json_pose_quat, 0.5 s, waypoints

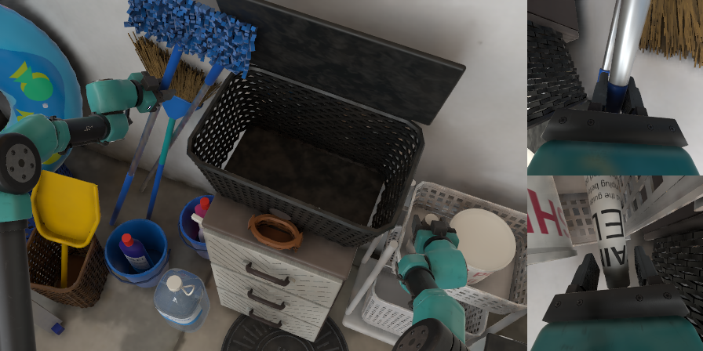R 851 -294 31, 76 34 -56, -40 91 1, 56. L 808 476 145, 79 -29 -54, 46 86 23, 23. Camera 182 -174 1227, 43 23 -87, 50 -87 1
{"right": {"position": [0.851, -0.294, 0.031], "rotation": [0.460, -0.181, 0.863, 0.100], "gripper": 0.056}, "left": {"position": [0.808, 0.476, 0.145], "rotation": [0.480, 0.268, 0.835, -0.018], "gripper": 0.023}}

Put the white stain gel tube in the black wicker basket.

{"right": {"position": [0.853, -0.294, 0.031], "rotation": [0.461, -0.180, 0.863, 0.099], "gripper": 0.018}, "left": {"position": [0.807, 0.477, 0.141], "rotation": [0.483, 0.270, 0.833, -0.018], "gripper": 0.000}}
